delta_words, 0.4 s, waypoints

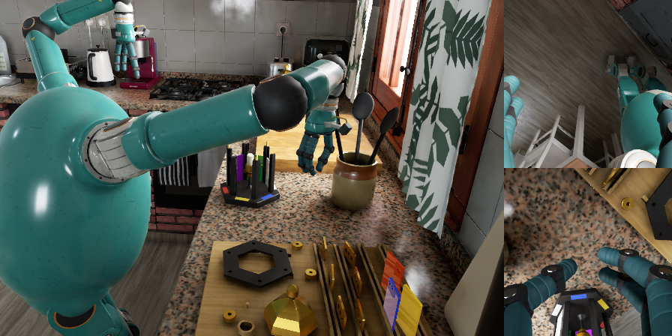R 167 396 936, -7 100 -5, -74 -8 -67, 21, tips 0 -20 146, 12 18 146, -12 18 147. L -401 254 1375, 0 100 0, 58 0 -81, 126, tips 0 75 145, 12 -74 147, -12 -74 147. Base. Camera 580, 1 40 92, 100 -3 0

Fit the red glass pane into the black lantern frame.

R right 68 down 25 near 126 cw 17 open 1t500500500i500500500m500500500 L right 0 tipaway 0 B500500500
